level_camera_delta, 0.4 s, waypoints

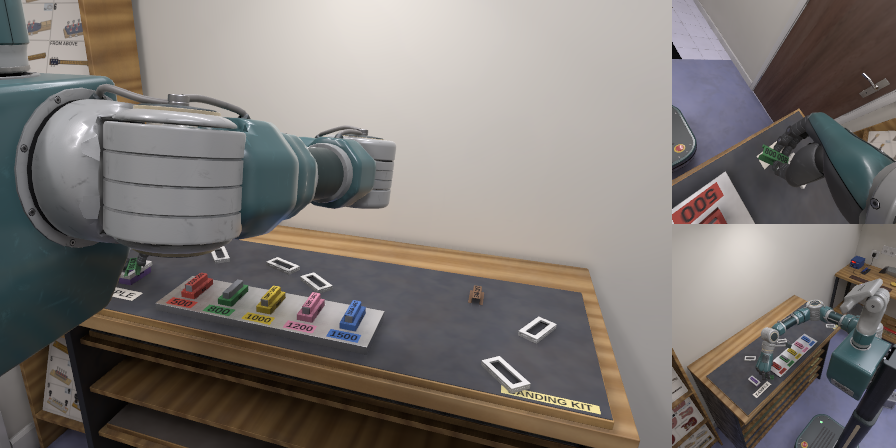R -351 370 785, 0 100 1, -99 0 -14, 11, tips 15 31 124, 24 56 126, 7 58 126, -10 42 58, -22 41 52. Base. Camera 456, 0 36 93, 100 -1 0

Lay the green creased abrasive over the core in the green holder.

R628502487500539500489t501509498i499496499m499496499r499500501l501499500 B500500500
